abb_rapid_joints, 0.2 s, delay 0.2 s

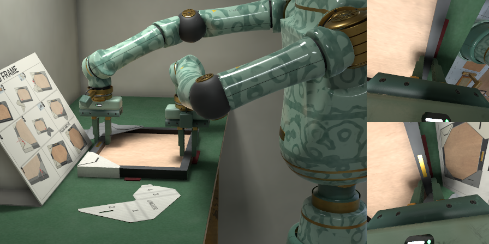R joints 92 7 -116 39 132 -83 152, 627 -142 27, 0 0 -100, 99 -15 0, 20. L joints 76 11 -90 99 105 -109 24, 393 -16 33, -1 0 -100, -99 15 1, 20. Torso joints 335. Base. Camera 457 1483 570, -3 -96 -29, -100 4 0
T_ROB_R: MoveAbsJ [92.4,7.0,-116.3,38.9,132.4,-82.6,151.9], vmax, fine, tool0;
T_ROB_R: g_MoveTo 19.7;
T_ROB_L: MoveAbsJ [76.2,10.9,-89.5,98.7,104.7,-108.8,24.1], vmax, fine, tool0;
T_ROB_L: g_MoveTo 19.7;
Set_torso [334.7];
Set_base [0.0,0.0,0.0];

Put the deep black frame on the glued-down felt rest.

T_ROB_R: MoveAbsJ [92.5,7.3,-116.1,39.7,132.7,-82.6,152.2], vmax, fine, tool0;
T_ROB_R: g_MoveTo 40.9;
T_ROB_L: MoveAbsJ [76.3,11.0,-89.4,98.9,104.0,-108.7,24.1], vmax, fine, tool0;
T_ROB_L: g_MoveTo 45.3;
Set_base [0.0,0.1,0.0];
